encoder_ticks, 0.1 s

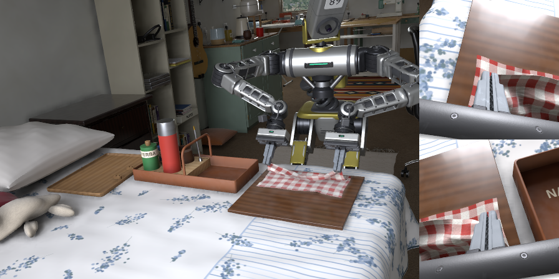R joints 93 27 -117 105 39 -68 -76, 535 -109 83, 67 -8 -74, -11 -99 0, 2. L joints 73 41 -92 104 33 -62 -107, 555 140 83, 67 -7 -74, -10 -99 0, 2. Torso joints 230. Base. Camera 1878 351 641, -85 -43 -30, -42 90 -11
3103,2358,718,3243,2493,1272,1183,2,2884,2514,996,3234,2429,1341,828,2,230,0,0,2048

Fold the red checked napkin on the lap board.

3086,2347,724,3158,2568,1341,1105,0,2903,2468,976,3136,2524,1368,769,3,230,0,0,2048
